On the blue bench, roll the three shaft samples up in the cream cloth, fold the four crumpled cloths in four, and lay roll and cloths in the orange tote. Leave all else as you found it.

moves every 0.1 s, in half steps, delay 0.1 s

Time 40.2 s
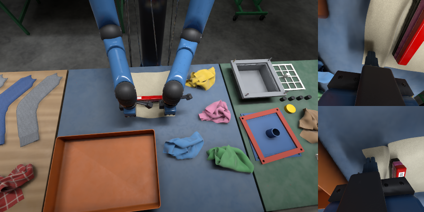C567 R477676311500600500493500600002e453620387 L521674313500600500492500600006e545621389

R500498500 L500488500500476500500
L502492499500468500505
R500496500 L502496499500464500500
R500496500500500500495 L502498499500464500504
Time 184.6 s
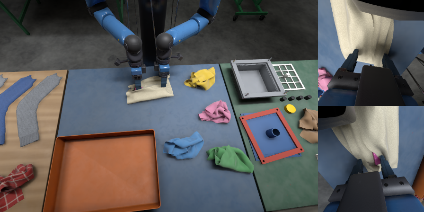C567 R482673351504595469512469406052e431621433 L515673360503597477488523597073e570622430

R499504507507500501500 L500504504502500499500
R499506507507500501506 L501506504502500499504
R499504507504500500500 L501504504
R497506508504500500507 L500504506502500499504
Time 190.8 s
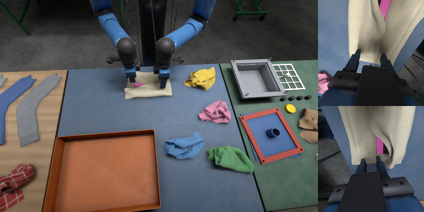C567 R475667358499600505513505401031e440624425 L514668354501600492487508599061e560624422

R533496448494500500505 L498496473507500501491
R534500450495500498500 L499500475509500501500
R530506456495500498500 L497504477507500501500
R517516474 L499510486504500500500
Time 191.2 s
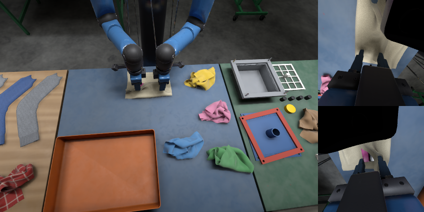C567 R483666347500600501513501401041e445625414 L513668348500600498487502599043e555625416

R505520491 L500512496
R500516500 L500510500
R499510503 L499508503
R500508500 L501510502
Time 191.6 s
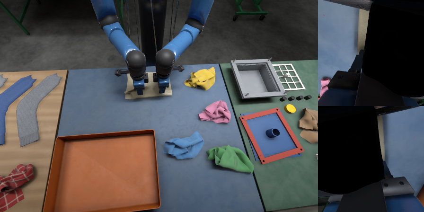C567 R485670343500600500513500401041e446625412 L513670346500600500487500599043e554625414

R500510500 L500512500
hold
L501512502
hold
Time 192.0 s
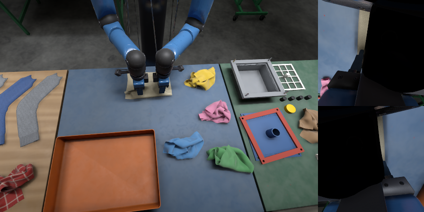C567 R485670343500600499513499401041e446624412 L513670346500600499487501599043e554624414

R499510503
R499510503500500500500 L501512502502500499500
R500508500489500500500 L501508502490500497500
R500504500480500497500 L501506502480500497500
R499502503484500498500 L501504502
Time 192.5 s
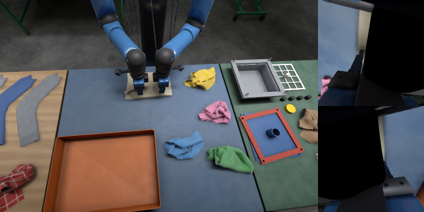C567 R485670343500600494512494401041e445625414 L513670346501600495487505599043e555625416

L501502502496500500500
hold
hold
R500502500500498500494 L500502500500500500493
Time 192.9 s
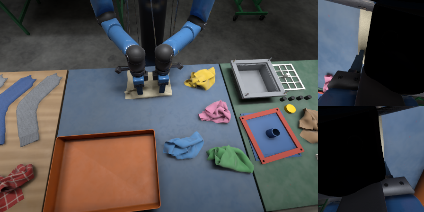C567 R485670343502599487512487402041e443625418 L513670347501599488487512598043e557624419

hold
R500502500500500500493
hold
hold
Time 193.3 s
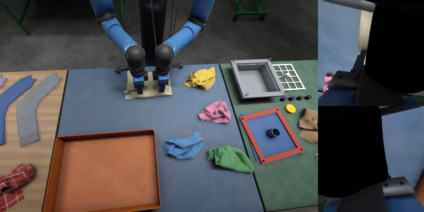C567 R485671343502599487513487402034e443625418 L513670347501599488487512598036e557624419

hold
R498502501500500500497 L500502500500500500496
R499502498 L501502497
R500502496498500501494 L500502496499500498494
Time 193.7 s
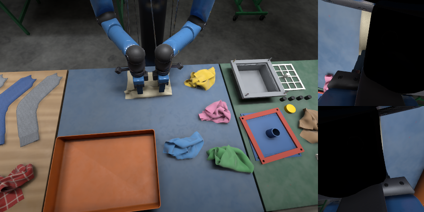C567 R485671343502599487513487402031e443625418 L513670346501599488487512598032e557624419

R500502496 L500502496497500499500
R500502496497500499496 L500502496496500500496
R500502496496500500500 L502502495496500500500
R500502496496500500495 L502502495496500500494
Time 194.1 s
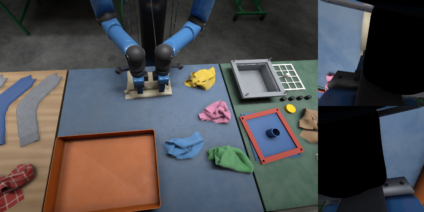C567 R485670342502599485513485402021e443625418 L513670345502599485487515598022e557624419

R500502496496500500500 L502502495496500500500
R500502496496500500495 L500502496495500498495
R500502494493500499500 L500502494493500499500
R500502494493500499494 L501504493493500499494
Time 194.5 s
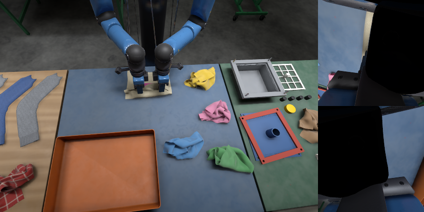C567 R485670341502598482513481403012e442624419 L514670344503598482487519597012e558624419

R500502496496500500494 L502502495496500500494
R501504493 L502504495
R502502488 L503502490
R501500487 L502502488
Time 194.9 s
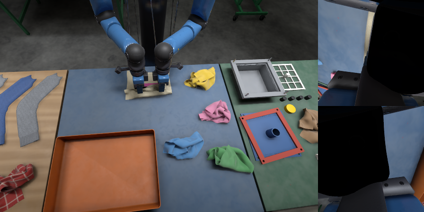C567 R485670340503597478513478403003e442624420 L514670343503598478488522597003e558624420

L503502490500500500495
R501502497500500500495
hold
R500500500
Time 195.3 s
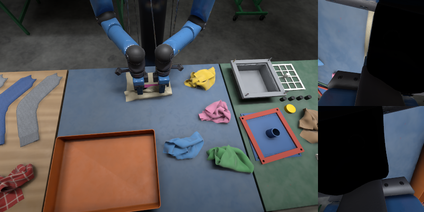C567 R485670338503598478513478403003e443624419 L514670341502598478488522597002e558624419

hold
hold
hold
hold
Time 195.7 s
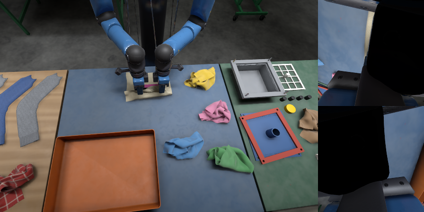C567 R485670338503598478513478403002e443624419 L514670341502598478488522597002e558624419

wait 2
R500496496503500501500 L501496497504500499500
R501492493507500501500 L500492496508500499500
R501488487512500502500 L502488488512500502500
R502486478513500501500 L503486480514500503500
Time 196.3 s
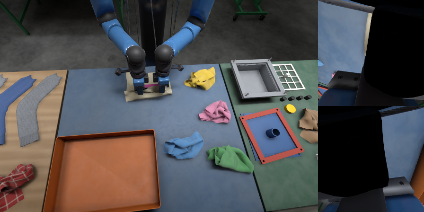C567 R486669337502598483513483402002e445625415 L514668340502599483488517598002e555625416

R504488473513500501500 L503488475514500503500
R503494471514500503500 L504494473513500501500
R503500471512500504500 L503502471511500500500
R504508473512500502500 L504508473511500500500
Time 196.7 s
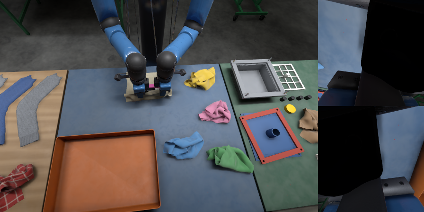C567 R486667331500600493513493401002e450624405 L515667334501600493488507599002e551624408

R503514475509500501500 L505512474509500501500
R503516475509500501500 L503516475507500501500
R503520480 L503522480505500502500
R501522482503500501500 L501524482504500500500
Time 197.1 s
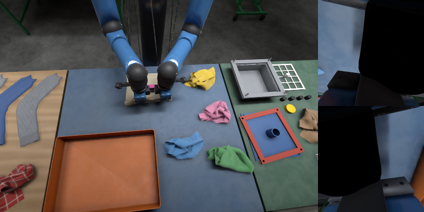C567 R487670326500600499513499401002e453623399 L515670329500600499488501599002e548624403

R502520488 L502520488
R501514493500502500516 L502520495500500500516
R501508497
hold
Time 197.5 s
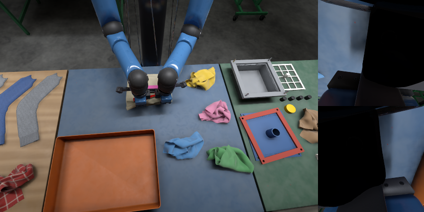C567 R487674324500600500512500401002e454622396 L516673327500600500488500599002e547623400

hold
hold
hold
hold
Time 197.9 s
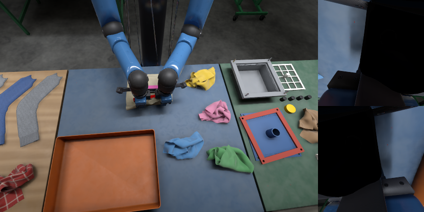C567 R487674323500600500512500401018e454622396 L516674327500600500488500599018e548624400

hold
R500498500 L498498501
R500488500 L500490500
R500476500 L500476500
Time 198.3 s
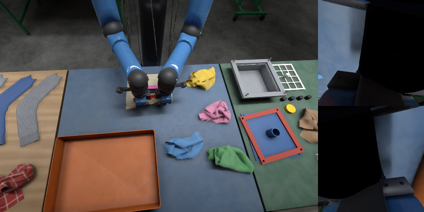C567 R487674324500600500512500401018e454622396 L516674327500600500488500599018e548624400

R499462507 L499460507
R499454518500500500497 L497454519500500500497
R496466538 L496468538
R492486555500498500496 L494486554499500498496
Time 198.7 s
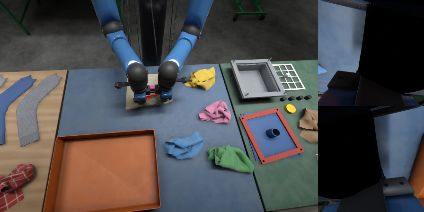C567 R487666326500600499512499401018e454623397 L515666330500600500488500599018e548624401

R491496564 L493494563
R491498564 L491498564
R491504559 L492506561
R494512554 L494512554
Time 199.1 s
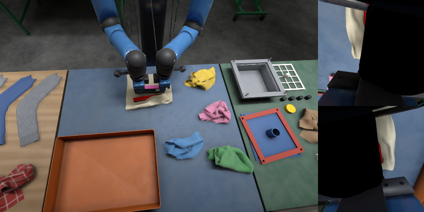C567 R485665340500600499513499401014e449624407 L514665343501600499488501599014e551625410

R495520536 L495518536
R497522519502500499497 L497520519
R500514506502500499497 L499514507503500501497
R500504500 L500506500503500501497
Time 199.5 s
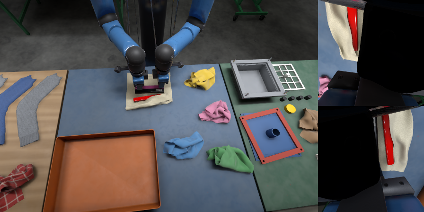C567 R484669347500600500513500401014e445625414 L513669350500600499488501599014e555625416

R499500498500500500497
R500500500
hold
hold
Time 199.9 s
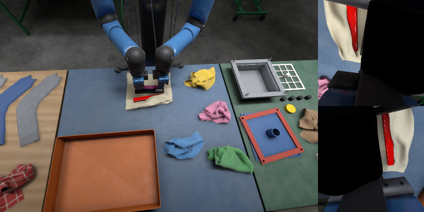C567 R484669346500600500513500401011e445625415 L513669350500600500487500599011e555625416

hold
R501498497 L504496505
L507494512500500500505
R501498497 L513490523
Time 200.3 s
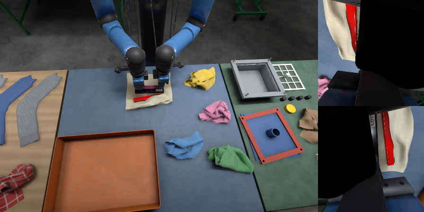C567 R484669346500600500513500401011e445625414 L513668351500600500488500599011e555625417

R502498495 L519488531500502500509
R503498492 L519488538498512501500
R503498492500500500503 L518490540500524500503
R503498492 L513494533500530500500
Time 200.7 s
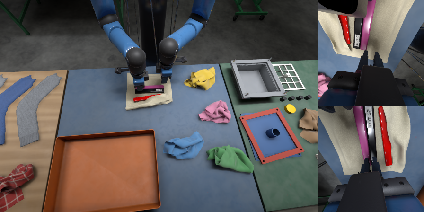C567 R485668345500600500513500401011e446625413 L517666358500600500494500600023e559624423

R505498491 L508498525500534500503
R504498490 L504500520500536500500
R504500490500500500495 L503500518500534500500
R503500490 L502502516500534500500
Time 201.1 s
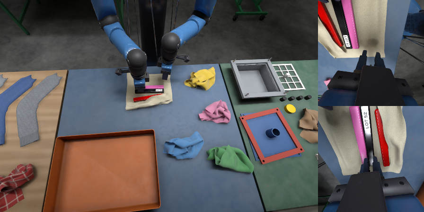C567 R486668343500600500513500401014e447625411 L519666363500600500520500598026e563623428

R503500492 L502502516502536499505
R505500491 L501502514500536500500
R505500491500498500500 L499502513500534500500
R504500490 L499502513500534500500
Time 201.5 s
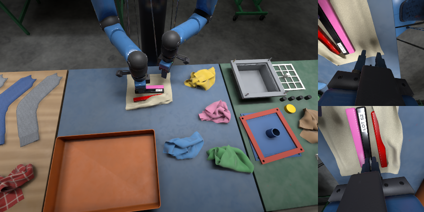C567 R487668341500600500513500401008e448624409 L519666367500600500545500589031e566622430

R504500490500498500500 L501502514500534500504
R503500492 L501502514500534500500
R503502492 L499502513500534500500
R505502491500498500503 L499502513500536500500
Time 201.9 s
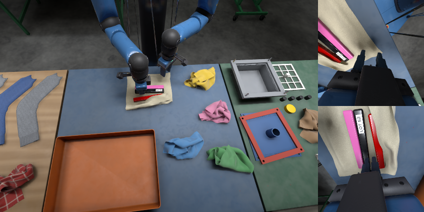C567 R488669339500600500515500401008e449624407 L519667370500600500567500574035e568622432

R505502491500496500503 L501504513500536500505
R505502491500498500503 L501504513500534500500
R503502492500498500503 L499502513500534500500
R503502490498498501496 L499502513500534500500
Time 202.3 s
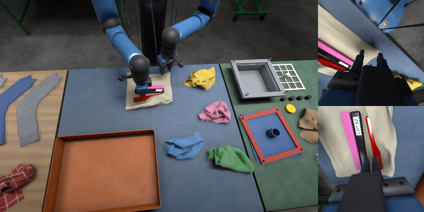C567 R489669337500600500516500401011e450624406 L519667373500600500584500554040e570621433

R504502490 L501502513500534500504
R505502491499498498500 L501502513500534500500
R503504492 L499502513500534500500
R502504495500498500500 L500502511500530500500
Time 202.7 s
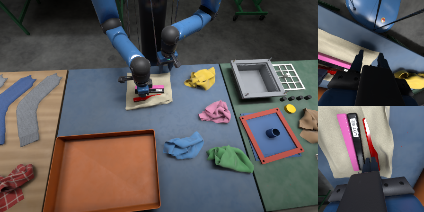C567 R490670335500600500518500402004e451624404 L519668376500600500596500527044e573620434

R501504497 L499502509500524500500
R502504499 L500502506500516500500
R500504500 L500500504500510500503
hold
